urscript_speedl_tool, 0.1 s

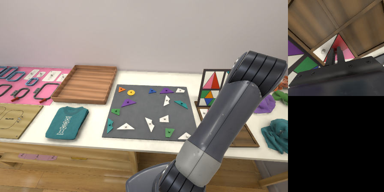R 434 656 448, 0 100 0, -33 0 -94, 10. Base. Camera 690, 0 73 69, 100 0 0

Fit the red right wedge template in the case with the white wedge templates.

speedl(in_tool([-0.001, -0.003, 0.014, 0.00, 0.00, 0.00]), a=5)
rq_move(254)
set_base([0.000, 0.000, 0.00])
